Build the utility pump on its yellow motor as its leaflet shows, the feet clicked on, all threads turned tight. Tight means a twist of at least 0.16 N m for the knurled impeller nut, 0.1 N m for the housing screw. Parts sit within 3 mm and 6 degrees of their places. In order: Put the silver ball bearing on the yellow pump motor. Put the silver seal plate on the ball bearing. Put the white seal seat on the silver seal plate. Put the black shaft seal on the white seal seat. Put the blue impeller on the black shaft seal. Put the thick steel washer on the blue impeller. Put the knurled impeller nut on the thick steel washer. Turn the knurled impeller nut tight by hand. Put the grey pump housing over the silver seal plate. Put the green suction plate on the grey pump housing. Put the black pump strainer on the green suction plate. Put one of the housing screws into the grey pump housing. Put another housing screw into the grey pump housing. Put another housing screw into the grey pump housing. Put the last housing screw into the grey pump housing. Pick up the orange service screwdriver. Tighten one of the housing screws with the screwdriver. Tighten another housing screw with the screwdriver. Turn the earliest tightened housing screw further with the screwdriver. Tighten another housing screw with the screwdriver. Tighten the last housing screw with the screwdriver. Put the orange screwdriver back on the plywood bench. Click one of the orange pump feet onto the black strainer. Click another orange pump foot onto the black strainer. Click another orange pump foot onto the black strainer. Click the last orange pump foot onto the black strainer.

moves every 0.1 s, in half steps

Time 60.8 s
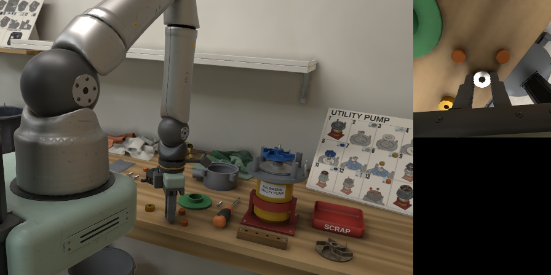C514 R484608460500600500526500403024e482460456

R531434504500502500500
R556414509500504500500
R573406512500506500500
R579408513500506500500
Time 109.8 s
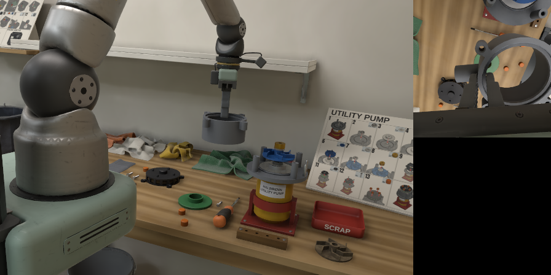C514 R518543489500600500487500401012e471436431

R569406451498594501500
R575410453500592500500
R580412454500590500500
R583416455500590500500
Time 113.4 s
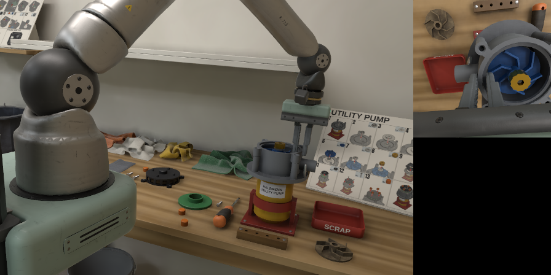C514 R564561462499600500407499537013e493452439

hold
R500502500
hold
R500498500
R500490500
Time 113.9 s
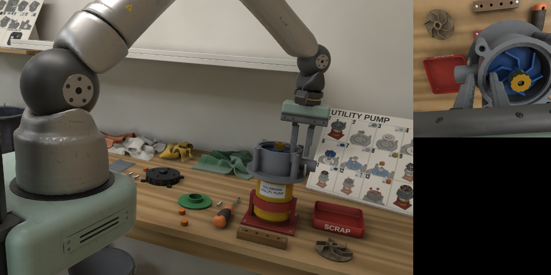C514 R564561462499600501407499537022e493452439

R500480500
R500474500
R500474500498498501500
R498468501500494500500
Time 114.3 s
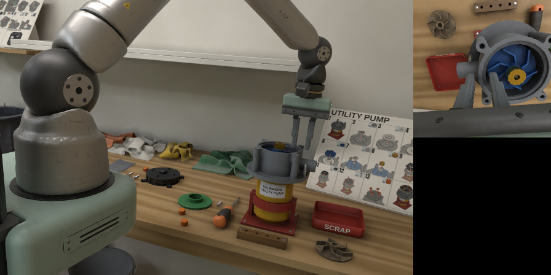C514 R564556462499600500407499536022e491450438

R488462504500486500500
R455462517500462500500
R420466532500438500540
R398484541500416500540
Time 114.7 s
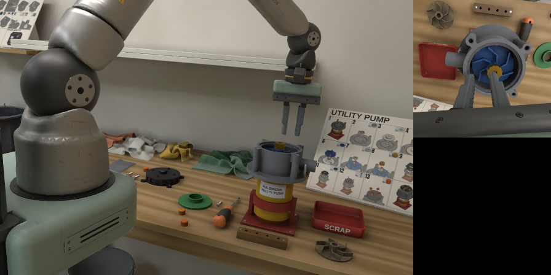C514 R554549466499600500400499509030e484443434

R392506544500402500534
R397522544501396502500
R403526539503396501500
R408530536502396499500e489490488
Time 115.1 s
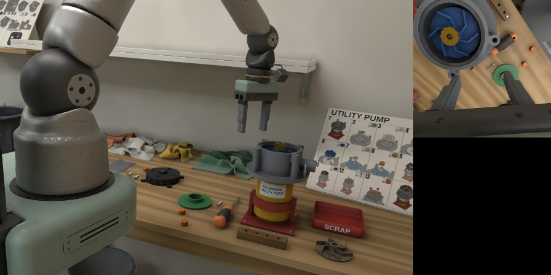C514 R534551475499600500416499445064e476438431

R412536534500396500500
R420546532501396502500
R423556530501396502500
R431570528500396500500
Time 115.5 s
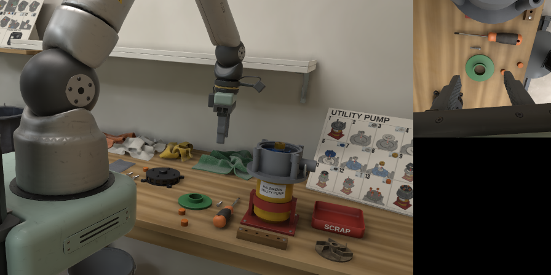C514 R514562483499600500491500400064e476438432

R437582526502396499500
R448598522503396501500
R458608515500400500500
R472604512500418500500
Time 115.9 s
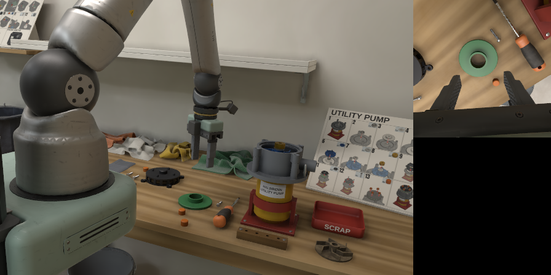C514 R503580487499600500556501417064e483448442

R483592506500438500500
R492566502502460499500
R498540501502478499500
R500518500500492500500
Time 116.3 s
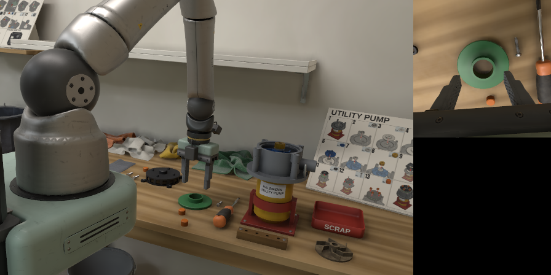C514 R499598489500600500586500449064e488458450

R502506499500498500500
R500500500
hold
R500502500
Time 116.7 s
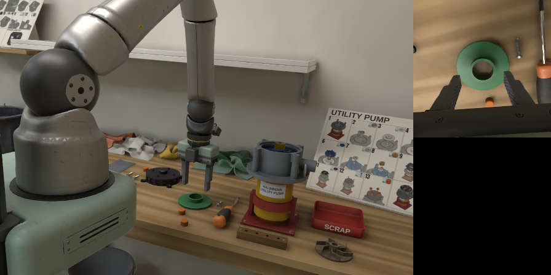C514 R500599489500600500586500450064e489459450

R500514500
R502528499
R502536499
R500536500
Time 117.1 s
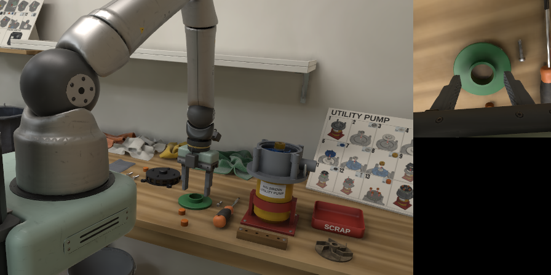C514 R500603488500600500586500450064e490462453

R500530500
R500522500
R500510500
R500504500
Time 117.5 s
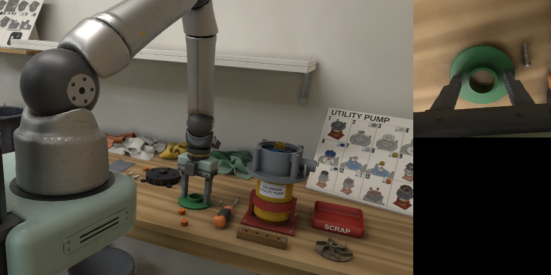C514 R500609488500600500586500450064e490466456

hold
R500500500500500500460
R500500500500500500460
R500500500500500500460
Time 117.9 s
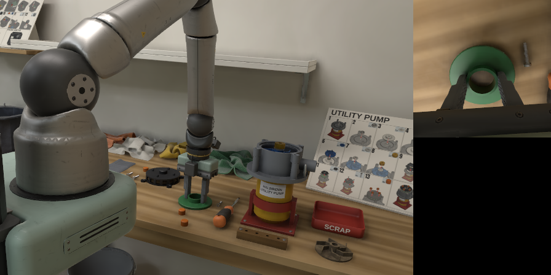C514 R500609488500600500586500450044e490466456

R500500500500500500490
R500500500500500500490
R500500500500500500490
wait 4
R500478500
R502452499500502500500
R512418494500506500500
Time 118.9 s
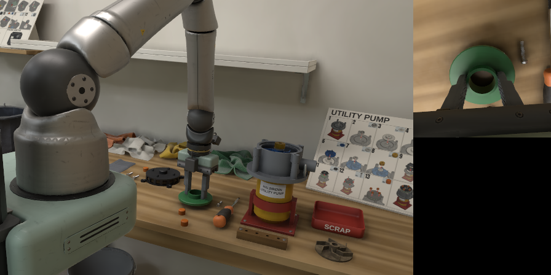C514 R500604488500600500586500449044e490462453

R526392489500510500500
R539380484500512500500e499426415
R550382479500514500500e498436413
R558386477498514501500
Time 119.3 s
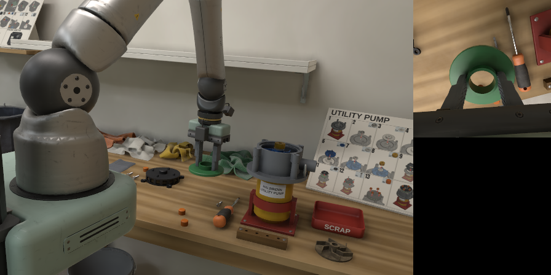C514 R508579485500600501581500442044e488447436

R561386475498516501500
R567390472500518500500
R569394473500518500500
R571396472500518500500
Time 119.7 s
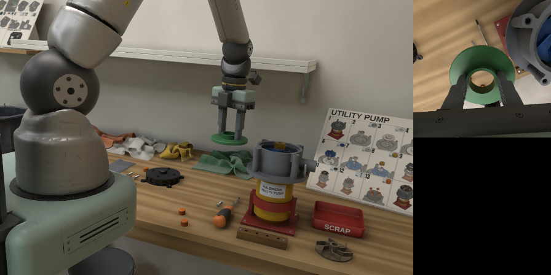C514 R522555479500600500573500432044e484437422

R575398471500516500500
R582404467500516500500
R587422464500516500500
R589474463500514500500
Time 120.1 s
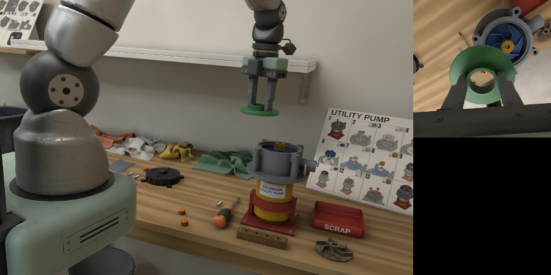C514 R540534472500600501564501423044e483434414

R582530467500512500500
R554572479498510501500
R522584491500508500500
R504568498
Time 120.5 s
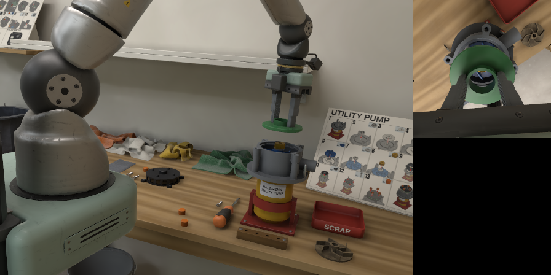C514 R552546467499600500558501418044e493441417

R500542500499502498500
R500518500
hold
hold
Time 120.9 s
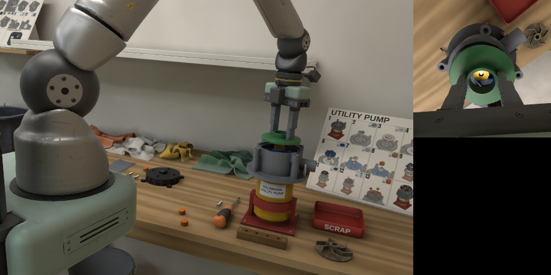C514 R552552467500600500557500418044e495442418

R497504504
R497508504
R499514503
R498518501
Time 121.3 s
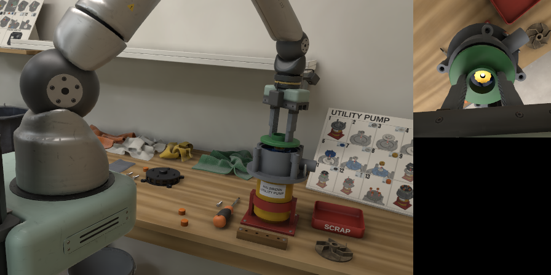C514 R552554467500600500557500418044e495443419

R498518501
R500516500
R502516499
R500512500
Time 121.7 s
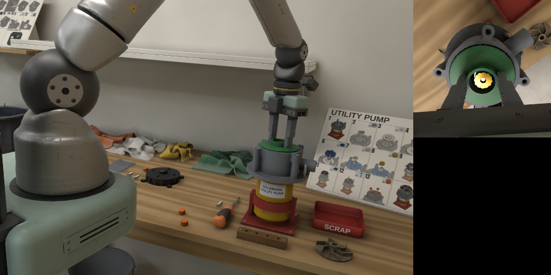C514 R552557467500600500557500418044e497445420

R500506500
R500504500502500499500
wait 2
R500500500500500500500
hold
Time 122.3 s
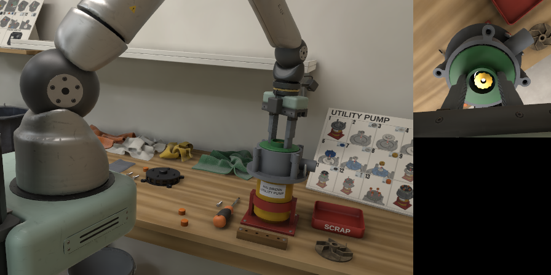C514 R552558467500600501557500418044e497444420

hold
hold
R500500500500500500510
hold
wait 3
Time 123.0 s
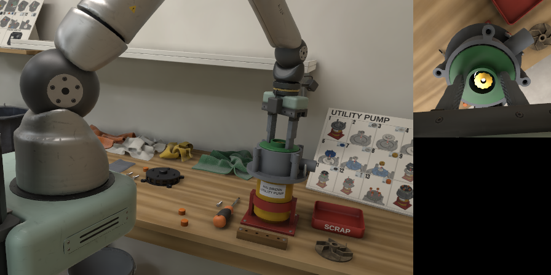C514 R552558467500600501557500418054e497444420

R500494500
R500486500
R500476500
R496468502501498502500
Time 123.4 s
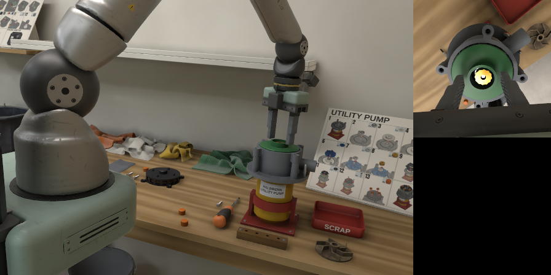C514 R552554467500600501557501418054e496443419

R475458517501494502500
R450452539500488500492
R425474559500484500500
R411504568500480500500
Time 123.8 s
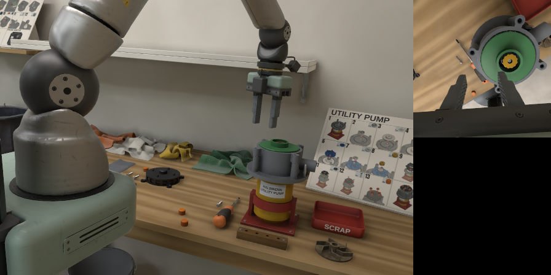C514 R542547475500600501563501423046e489439420

R409528572500478500500
R409538572500476500500
R412546570500476500500
R411550568500474500500
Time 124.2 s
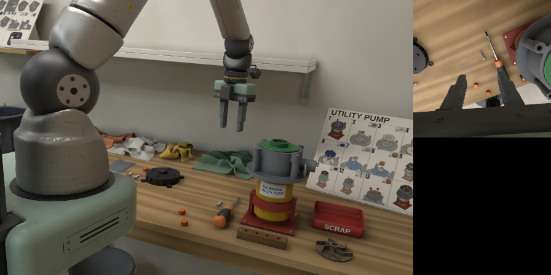C514 R520556493500600501578501437046e485441428

R411554568500472500500
R413556567500472500500
R415556566500474500500
R415556566500474500500e492538558
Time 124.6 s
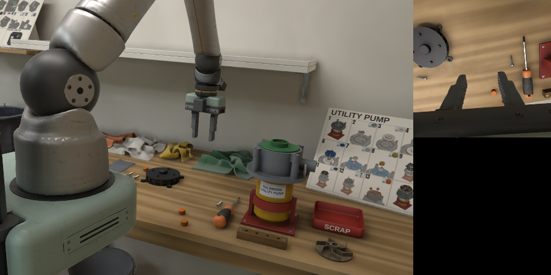C514 R500568507500600500589500454046e483447441

R415558566500474500500
R417560565502476499500
R417562563502478499500
R421564561500480500500
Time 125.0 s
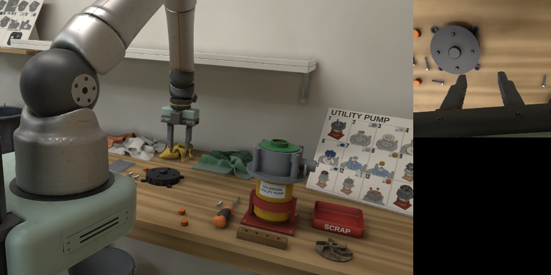C514 R482582522500600500596500471046e479457456

R433562553501484502500
R445556542501488502500
R465544527502492499500
R482532514502496499500
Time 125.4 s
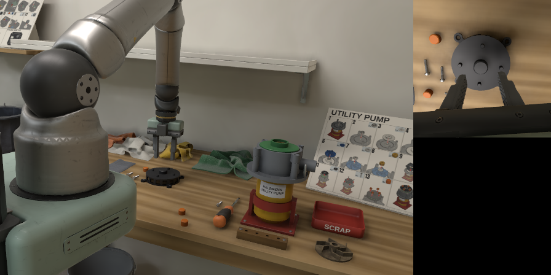C514 R472593530500600500598500479046e474468466

R496516505
hold
R500500500
hold
R500500500
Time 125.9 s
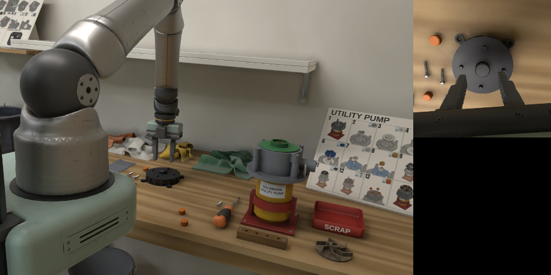C514 R471594530500600501598500479046e474470467

R500510500500498500500
R500526500
R500536500
R500538500498500501500
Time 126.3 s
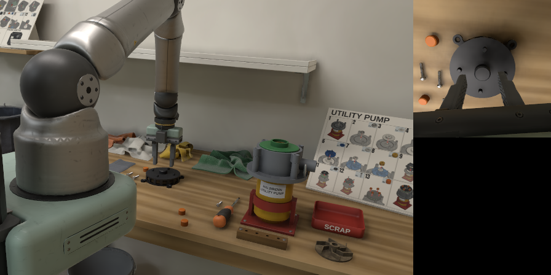C514 R472599530500600500598500480046e474473469

R500532500
R499526498
R499514498
hold
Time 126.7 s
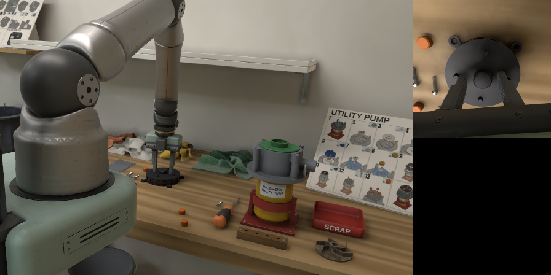C514 R471604530499600500598501480046e474477471

hold
R500500500500500500460
R500500500500500500460
R500500500500500500468
